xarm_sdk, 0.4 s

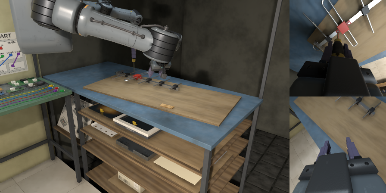R 501 91 212, 0 71 -71, 100 0 0, 50. L 536 634 196, 0 0 -100, -29 -96 0, 33. Base. Camera 66 -1032 568, 29 88 -38, 95 -32 0
right.set_servo_cartesian([501.0, 91.0, 211.8, 179.8, -45.1, 89.9])
right.set_gripper_position(455)
left.set_servo_cartesian([535.9, 633.5, 196.2, 179.9, 0.0, -16.9])
left.set_gripper_position(295)
base.move(0.0, 0.0, 0.0)

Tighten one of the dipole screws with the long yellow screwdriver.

right.set_servo_cartesian([500.9, 91.2, 211.4, 179.8, -45.1, 89.8])
left.set_servo_cartesian([535.3, 634.9, 195.7, 179.9, 0.1, 34.4])
left.set_gripper_position(209)
base.move(0.0, 0.1, 0.0)
